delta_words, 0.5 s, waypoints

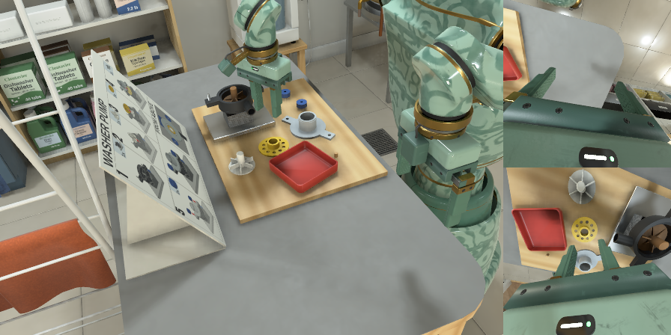R -26 538 809, 0 100 0, -75 0 67, 41. L 208 490 473, 0 100 0, 31 0 -95, 110. Base. Camera 658, -8 66 75, 99 11 0

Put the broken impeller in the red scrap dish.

R left 58 up 38 away 75 tipaway 0 close 9 L right 0 B500500500
